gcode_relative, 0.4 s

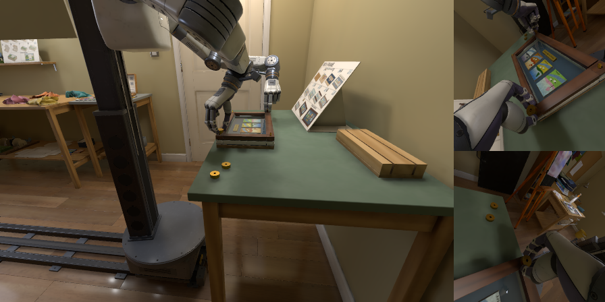R 312 -202 867, 0 0 -100, -85 -53 0, 17, tips 15 30 124, 24 63 125, 7 62 126, -10 43 56, -22 42 51. L 554 96 864, 0 0 -100, 24 97 0, 17, tips 15 -30 124, 24 -61 126, 6 -62 125, -10 -43 56, -22 -42 51. Base. Camera 302 -887 1078, 4 92 -40, 100 -6 -3

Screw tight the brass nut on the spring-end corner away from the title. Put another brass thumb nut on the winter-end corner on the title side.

T1 G91 G1 X-0.3 Y-1.4 Z-1.8 A-0.1 B0.0 C-22.7 S2.2
T2 G91 G1 X0.1 Y0.3 Z-0.8 A0.4 B0.5 C-41.3 S2.6
